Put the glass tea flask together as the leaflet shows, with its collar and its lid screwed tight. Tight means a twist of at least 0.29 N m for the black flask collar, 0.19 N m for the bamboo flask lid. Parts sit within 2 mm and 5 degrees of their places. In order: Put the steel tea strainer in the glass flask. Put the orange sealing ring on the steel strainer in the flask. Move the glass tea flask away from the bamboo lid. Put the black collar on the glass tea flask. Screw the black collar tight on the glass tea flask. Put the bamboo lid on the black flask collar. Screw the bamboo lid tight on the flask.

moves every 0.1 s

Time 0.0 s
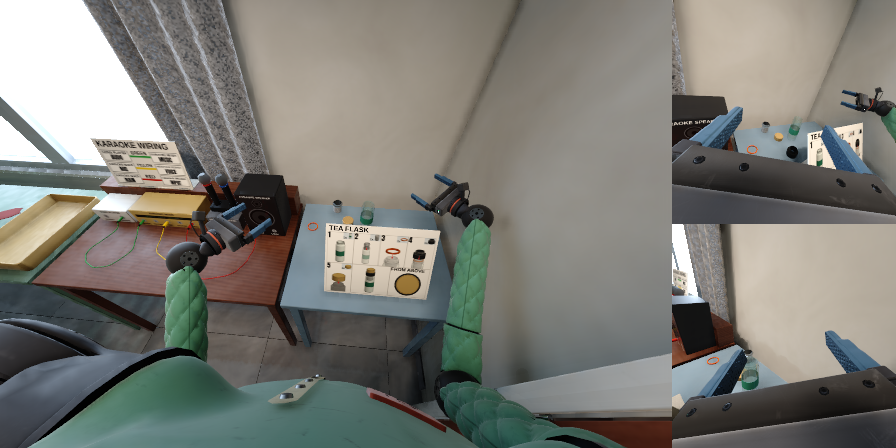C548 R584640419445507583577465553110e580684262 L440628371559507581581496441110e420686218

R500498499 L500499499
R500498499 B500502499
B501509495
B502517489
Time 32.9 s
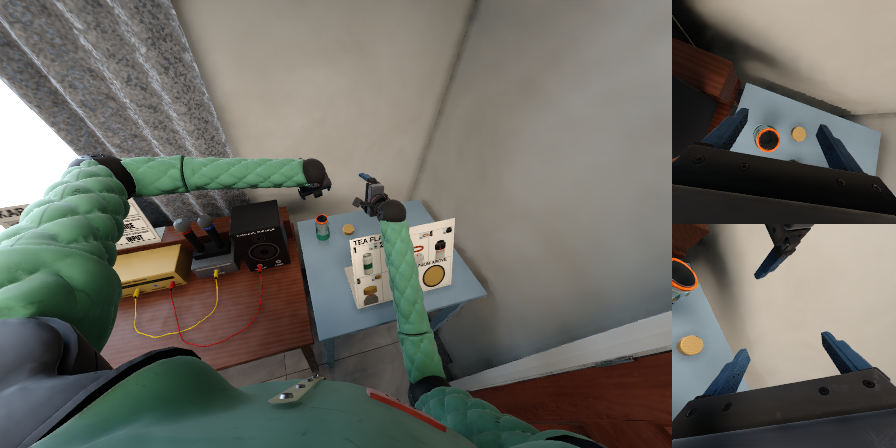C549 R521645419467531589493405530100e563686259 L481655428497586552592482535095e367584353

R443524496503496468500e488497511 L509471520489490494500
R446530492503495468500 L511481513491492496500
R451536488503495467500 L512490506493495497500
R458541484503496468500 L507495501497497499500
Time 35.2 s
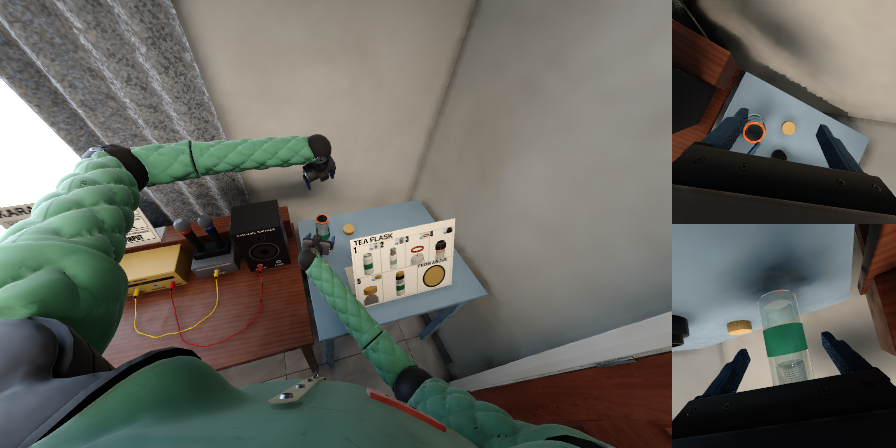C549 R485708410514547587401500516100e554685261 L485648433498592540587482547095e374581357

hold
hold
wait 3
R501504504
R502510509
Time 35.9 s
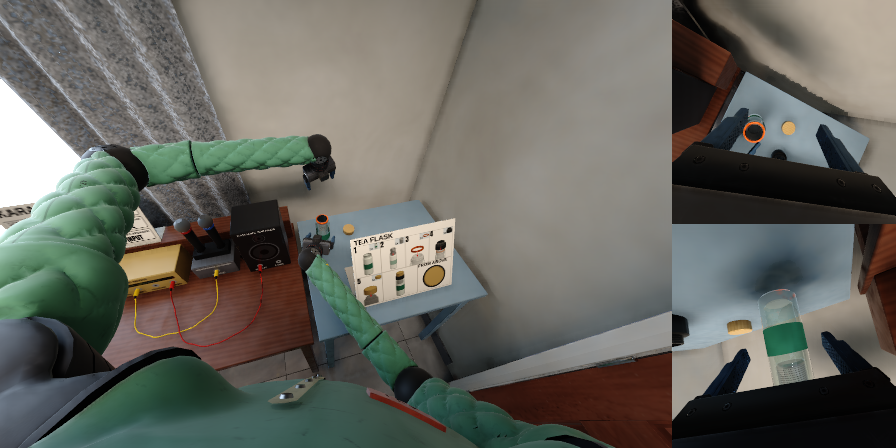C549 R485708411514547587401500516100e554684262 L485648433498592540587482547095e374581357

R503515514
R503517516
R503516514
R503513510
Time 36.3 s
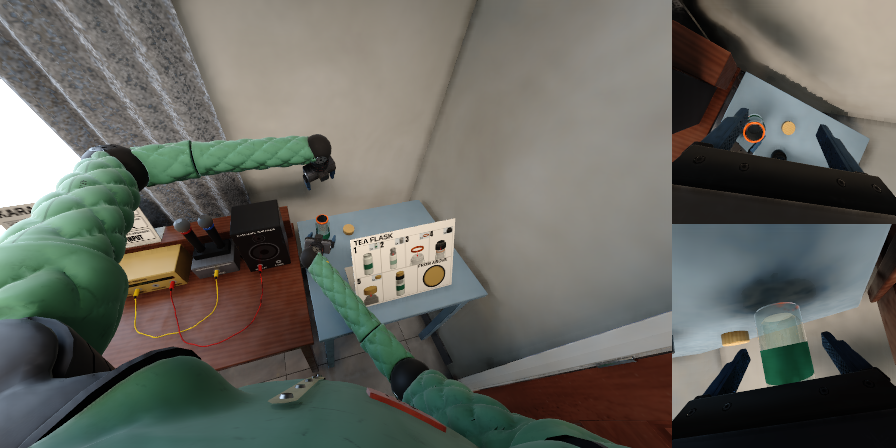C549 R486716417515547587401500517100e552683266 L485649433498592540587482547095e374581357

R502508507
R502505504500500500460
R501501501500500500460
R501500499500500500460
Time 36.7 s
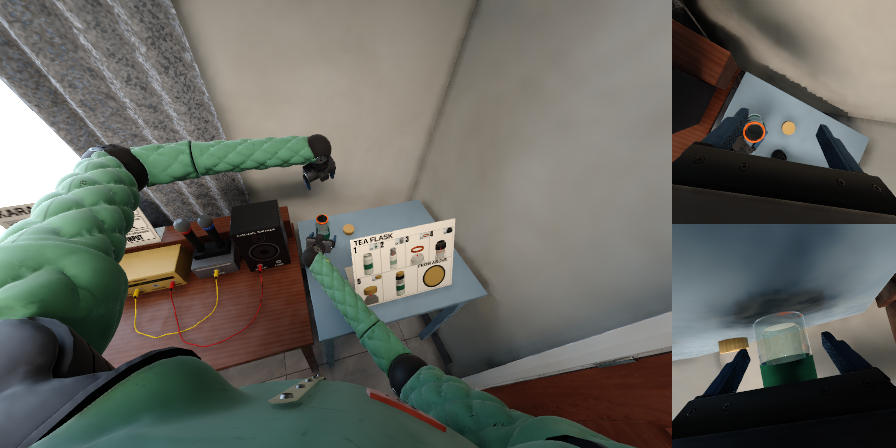C549 R487719420515547587401500517100e552682268 L485648433498592540587482547095e374581357

R500499499500500500460
R500499499500500500479
hold
hold
hold
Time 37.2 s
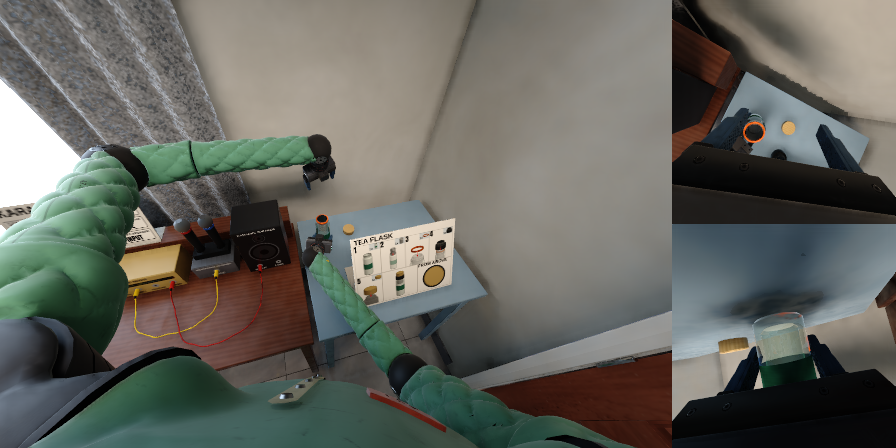C549 R486719420515547587401500517063e552682269 L485648433498592540587482547095e374581357

L513503496496497498500
L526510492492493496500
L536522486490492496500e533516514
L542532479490491497500
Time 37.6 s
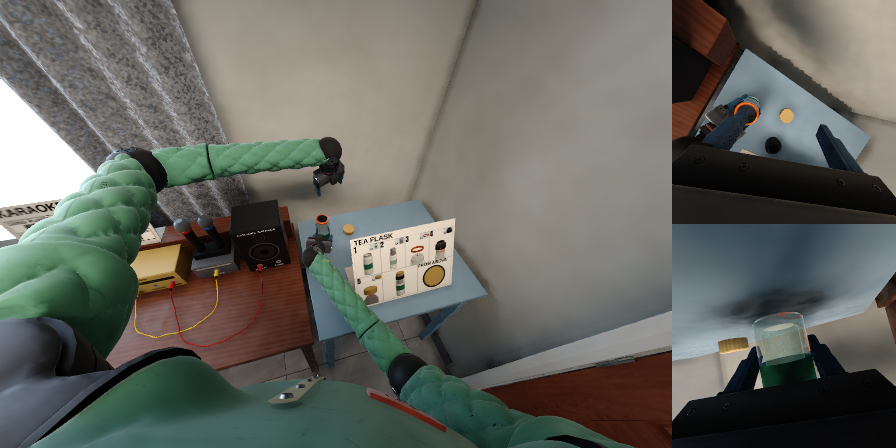C549 R487719420515547587401500517063e552682269 L494654430499595531582483555095e382585361

L543539474491492498500
L540541472492493498500
L538544472493493498500
L535545473494494498500
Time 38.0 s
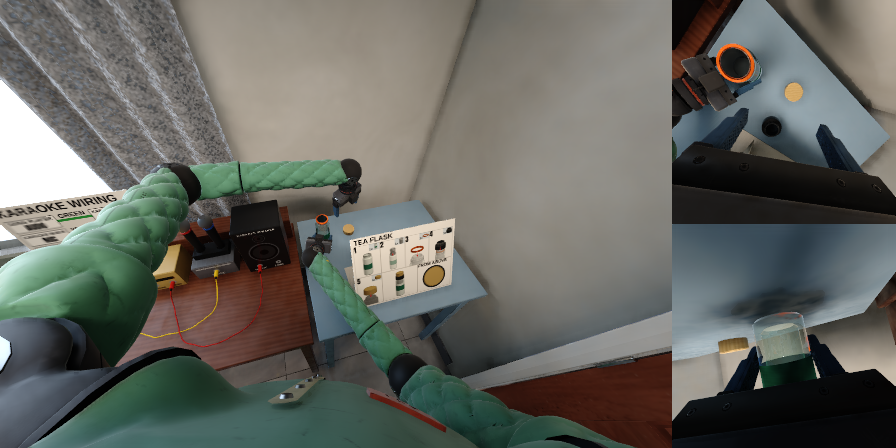C549 R486719420515547587401500517063e551682269 L513675418499599517574489567095e396597364

L533547473494494498500e533531500
L531549474494494499500
L528550476494494499500
L524549479494494499500
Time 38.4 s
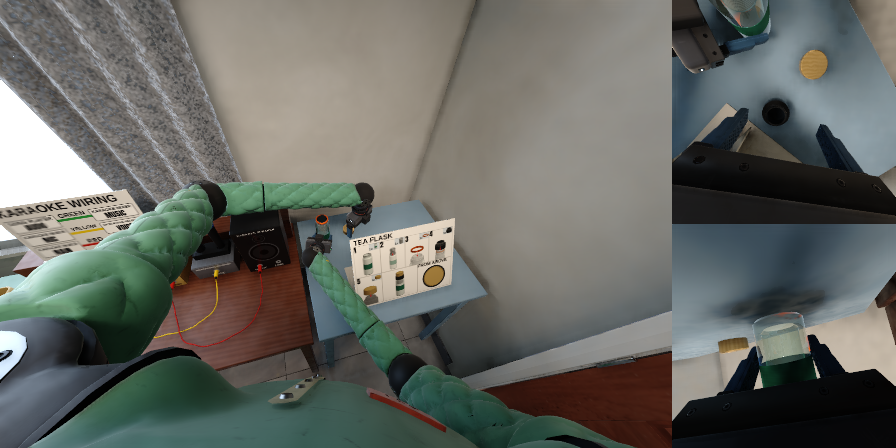C549 R486719420515547587401500517063e551682269 L524694408500600509568494573095e409610363

L518545483494494499500
L512538488495495499500
L506527493497497500500
L503517496498498500500
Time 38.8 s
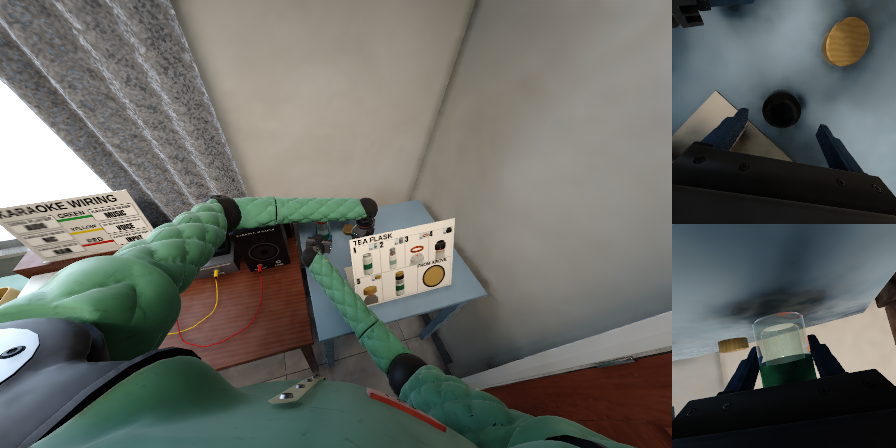C549 R486719420515547587401500517063e551682269 L530711403500600501562499578095e416621359

L502507498
Le506500501
L501499499500500500500
hold
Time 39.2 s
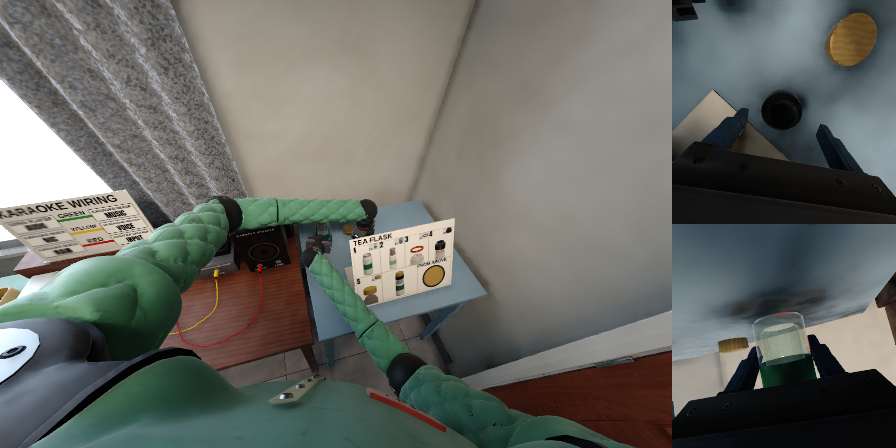C549 R486719420515547587401500517063e551682269 L530714403500600500561500579095e417621360

hold
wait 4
L500505498
L499512497
L499517497
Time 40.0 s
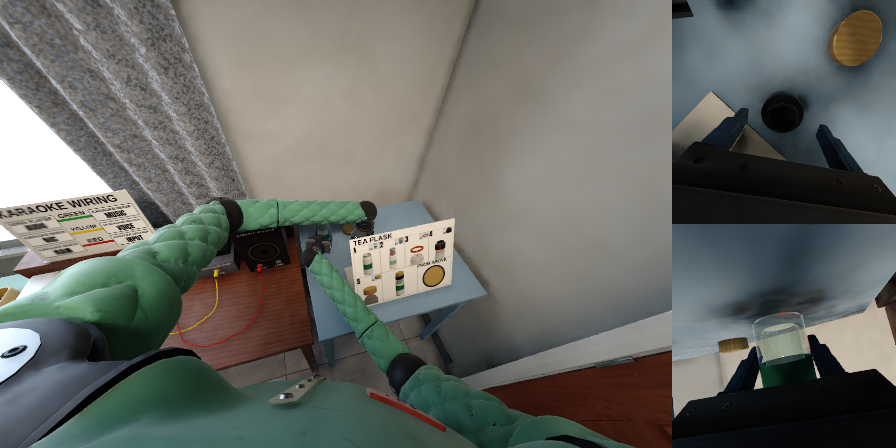C549 R486719420515547587401500517063e551682269 L530716403500600500561500579095e418622359

L499519497
L500517497
L500513498
L500509500
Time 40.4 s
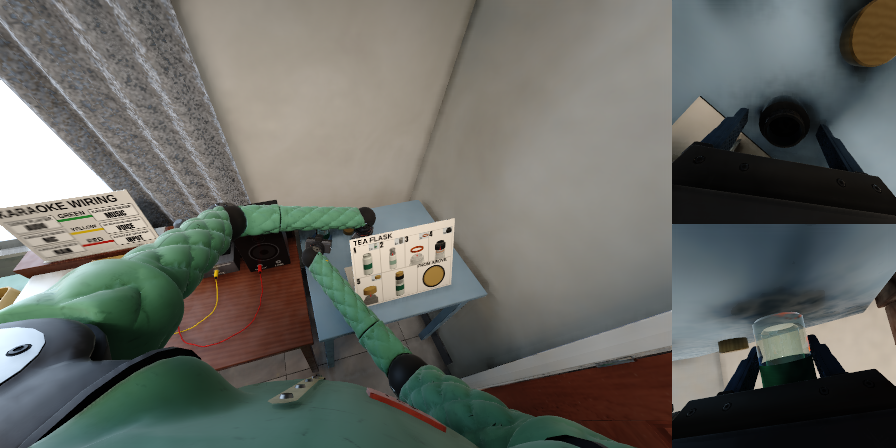C549 R486719420515547587401500517063e551682269 L529724402500600500561500579095e420626357

L500506499500500500463
hold
L500500499
hold
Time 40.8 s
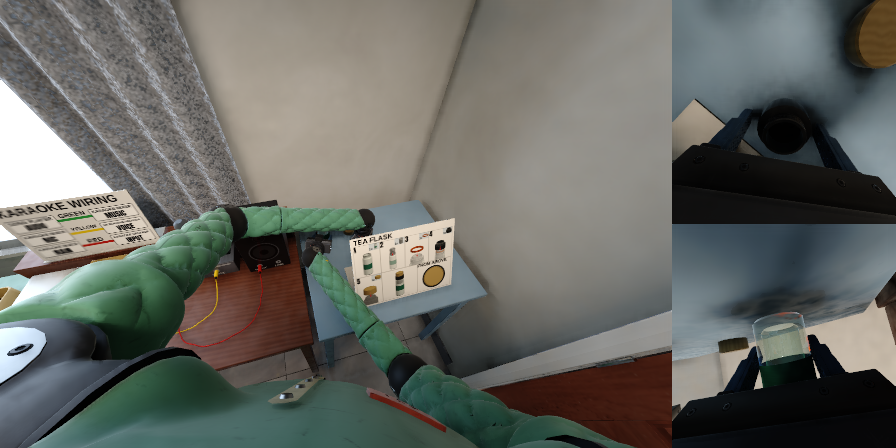C549 R486719420515547587401500517063e551682269 L529726402500600500561500579085e420627357

L501499499
hold
hold
hold
L500488499501496501500
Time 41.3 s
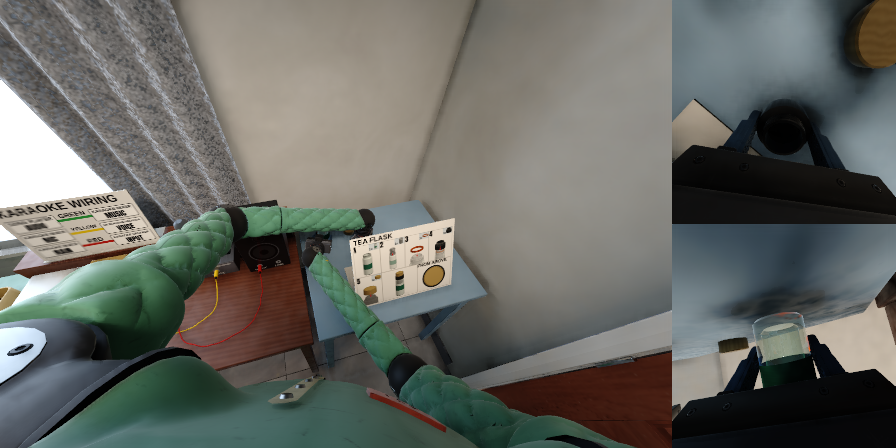C549 R486719420515547587401500517063e551682269 L529726403500600500561500579064e420627357

L500475499501490501500
L497461500500478500500e492492504
L493454502500466500500e487491503
L489452504500459500500e485492501
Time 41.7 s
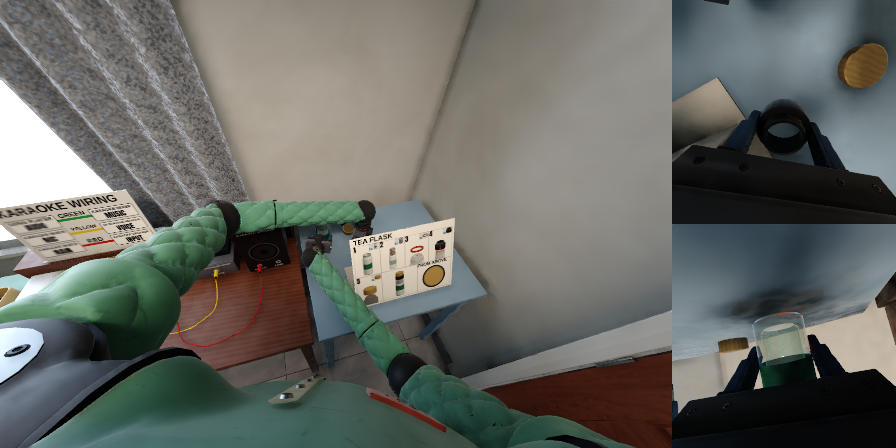C549 R486719420515547587401500517063e550682269 L528714403500600500541500591064e415623358

L484452506500457500500e482494499
L478456507500457500500e480495497
L473459509500455500500e478496496
L470463510500456500500e478497495
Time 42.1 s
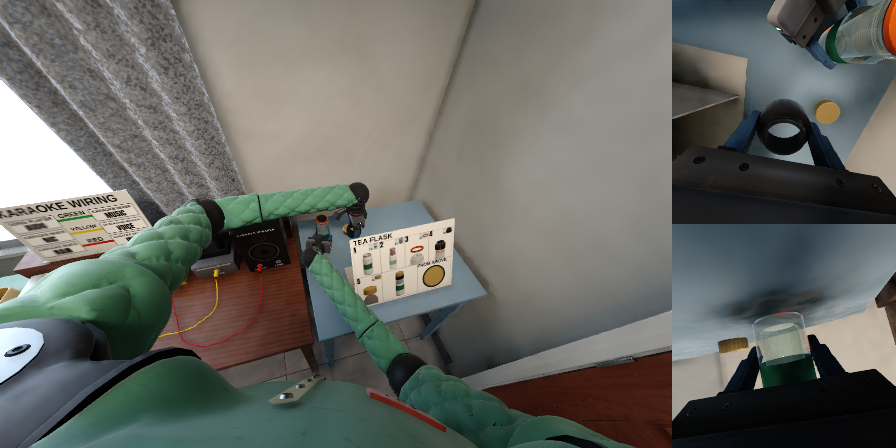C549 R486719420515547587401500517063e551682269 L519693406500600501469499595064e404620356

L468467511500456500500e478498493
L466470511500456500500e478498492
L466473510499456500500e479498492
L468477509500457500500
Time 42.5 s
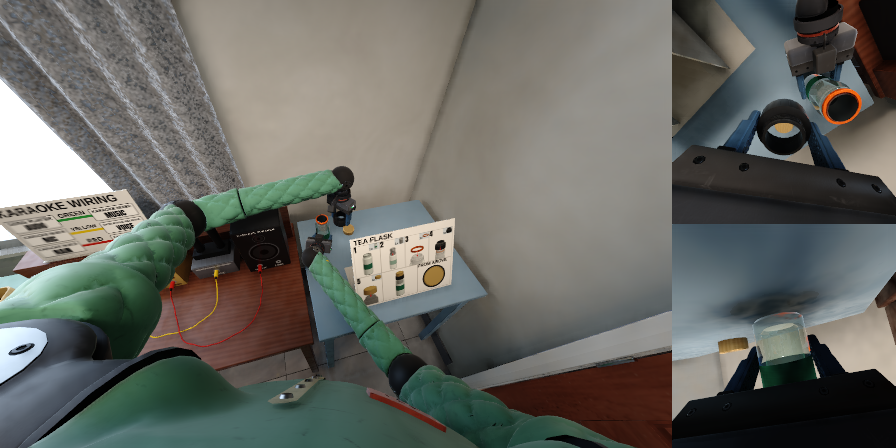C549 R486719420515547587401500517063e551682269 L504680411500600500417500556064e393619353

L469479509500456500500
L473484507500457500500
L475488507500456500500
L480494505500457501500e494507492
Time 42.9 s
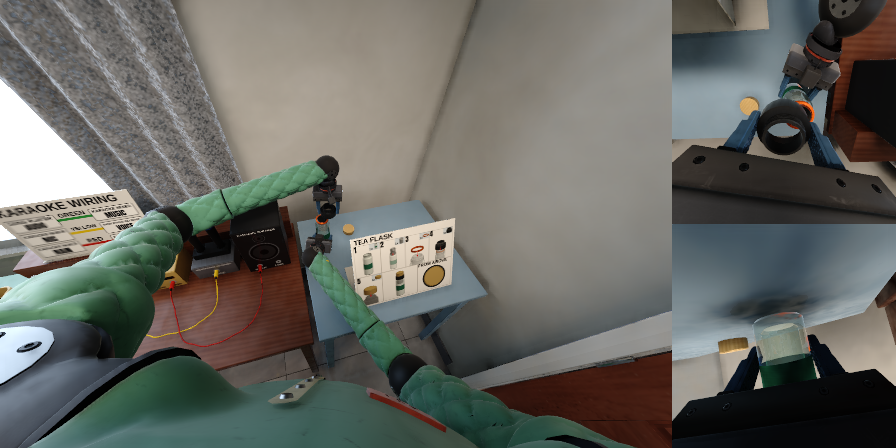C549 R486719420515547587401500517063e551682269 L492673415500600500400500494064e385621348

L484500504500459501500e497508493
L489504502501464500500
L494507501501470500500
L498506499500478500500
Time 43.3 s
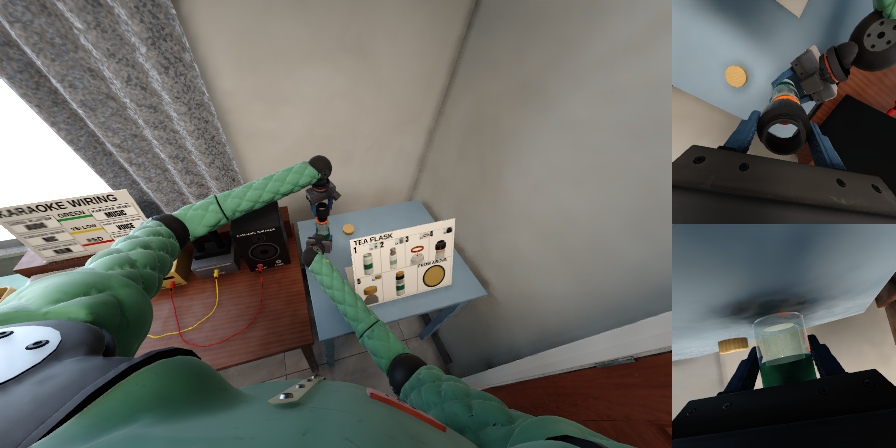C549 R486719420515547587401500517063e551682269 L487675417500600500415500448064e384625344

L500504499500486500500
L501502499500494500500
L501500499500498500500
hold
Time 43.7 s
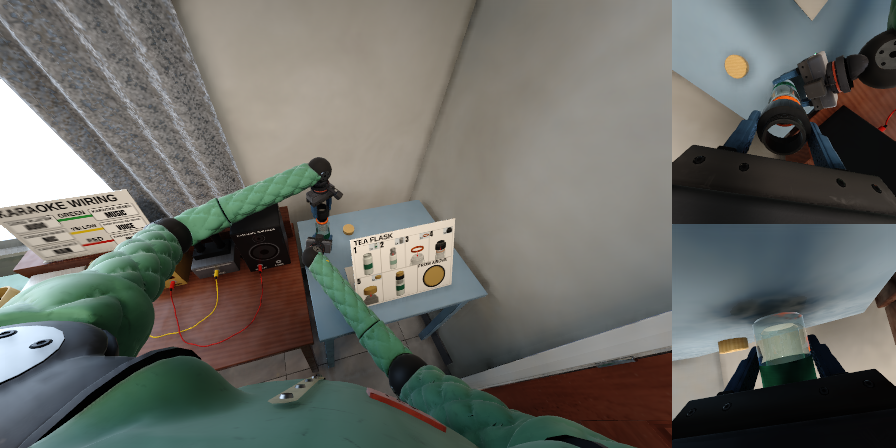C549 R486719420515547587401500517063e551682269 L486677417500600500426500433064e384627343

hold
hold
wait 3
L500503499500499500500
L500508498
